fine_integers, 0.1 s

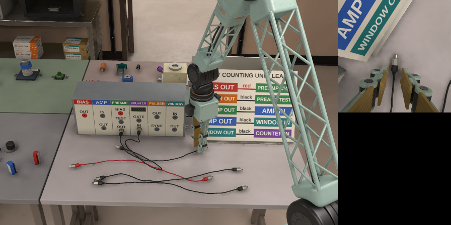R 318 -549 40, -3 -1 -100, -45 89 0, 28. Camera 433 691 1087, 1 -81 -58, -100 -2 2
31847,-54948,3978,7160,-30283,96,2761

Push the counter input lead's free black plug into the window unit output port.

31040,-55342,3989,7132,-30117,142,2762
